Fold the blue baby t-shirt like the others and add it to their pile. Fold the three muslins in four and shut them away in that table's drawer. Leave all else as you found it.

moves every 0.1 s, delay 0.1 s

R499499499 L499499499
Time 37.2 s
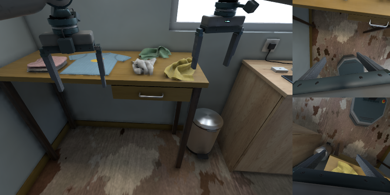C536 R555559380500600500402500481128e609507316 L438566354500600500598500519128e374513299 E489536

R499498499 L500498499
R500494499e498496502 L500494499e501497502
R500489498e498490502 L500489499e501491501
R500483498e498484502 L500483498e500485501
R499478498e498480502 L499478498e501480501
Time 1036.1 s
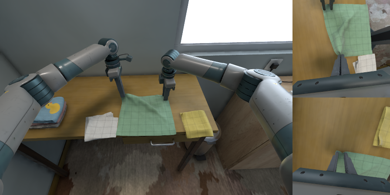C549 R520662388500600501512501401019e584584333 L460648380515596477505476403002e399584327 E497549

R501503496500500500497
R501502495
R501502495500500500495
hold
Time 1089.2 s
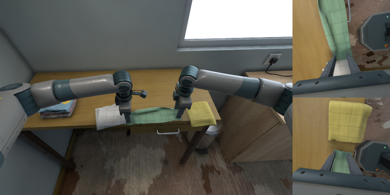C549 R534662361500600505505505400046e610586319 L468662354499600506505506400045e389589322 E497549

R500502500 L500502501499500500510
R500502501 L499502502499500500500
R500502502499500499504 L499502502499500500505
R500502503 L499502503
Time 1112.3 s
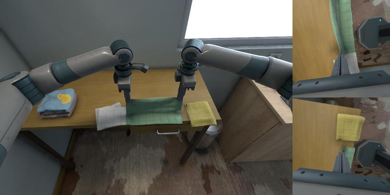C549 R534639367500600501505501400002e608573324 L469639363499600500505500400002e394581326 E497549

R499511511 L499512511
R499512512 L499512512
R499512512 L499512512
R499512512 L499512512
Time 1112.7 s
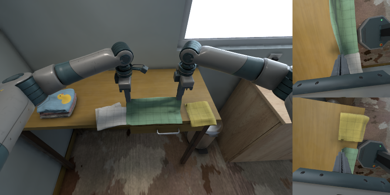C549 R534643370500600501504501400002e606575325 L469643367499600500505500400002e395583326 E497549

R499513512 L499513512
R499513512 L498513512
R499513512e490503505 L499513512
R499512512 L499513512
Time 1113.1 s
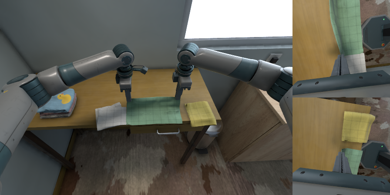C549 R534647375500600501505501400002e603577326 L469647372499600500505500400002e397584326 E497549

R499512512 L499513512
R499512512 L498513512501500500500
R500513512 L498513512
R500513512 L499513511
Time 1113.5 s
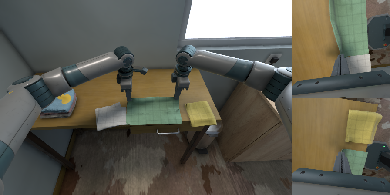C549 R533652379500600501504501400002e601578327 L468652376499600500505500400002e400586326 E497549

R499513511 L499513510
R499513509 L499513509
R499512507 L499512508
R499510506 L499510506
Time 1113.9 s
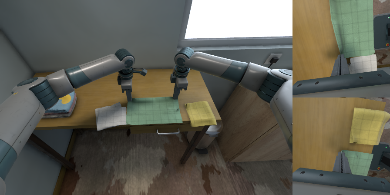C549 R533657384500600501505501400002e598580328 L468657380500600500505500400002e402588327 E497549

R499507504 L499508504
R499504502 L500504502
hold
hold
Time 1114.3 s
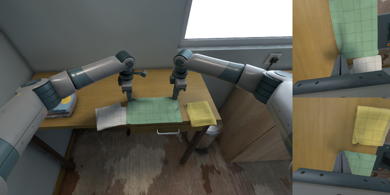C549 R533660385500600501505501400002e596582328 L468661382499600500505500400002e403589326 E497549

hold
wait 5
R500499499500500500512 L500498498500500500512
R500498499
L500498499
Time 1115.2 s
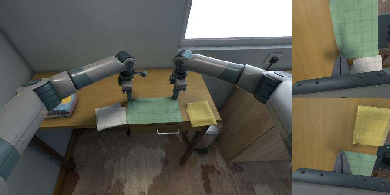C549 R533660386500600501505501400005e596582328 L468661382499600500505500400005e404589327 E497549

L499498499
R499497499500500500512 L499496499500500500512
R499493499 L499493499
R499487498500500500507 L500488498500500500507
